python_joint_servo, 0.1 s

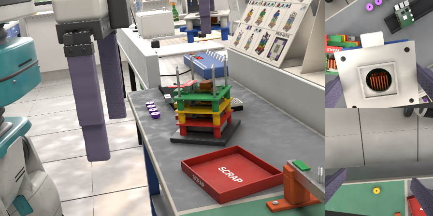R joints -28 111 26 105 107 -82 23, 403 -429 208, 0 0 -100, 0 100 0, 128. L joints 99 25 -86 65 95 -100 32, 572 173 249, 0 0 -100, 16 99 0, 120. Torso joints 381. Base. Camera 510 -901 379, -7 95 -30, 99 4 -11
right.servo_j([-0.487, 1.933, 0.455, 1.826, 1.867, -1.435, 0.402])
right.gripper.move(0.128)
left.servo_j([1.732, 0.430, -1.509, 1.132, 1.652, -1.746, 0.556])
left.gripper.move(0.120)
torso.move(0.381)
base.move(0.000, 0.000, 0.000)

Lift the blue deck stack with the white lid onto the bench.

right.servo_j([-0.488, 1.932, 0.454, 1.827, 1.865, -1.434, 0.403])
left.servo_j([1.700, 0.520, -1.537, 1.125, 1.628, -1.705, 0.550])
left.gripper.move(0.110)
